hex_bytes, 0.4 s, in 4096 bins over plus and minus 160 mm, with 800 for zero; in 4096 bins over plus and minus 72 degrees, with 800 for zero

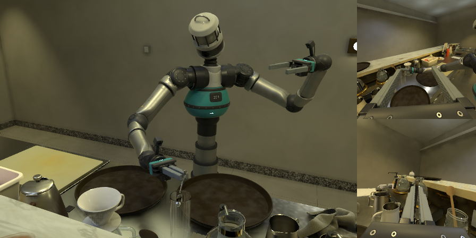R 14 415 745, 51 -19 -84, -86 0 -52, 7. L 391 159 1119, -90 7 -42, -42 -5 90, 80. Camera 629, 0 31 95, 100 -1 0

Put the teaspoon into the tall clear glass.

5F480A7C17FF79D802FFF800800801800800800000
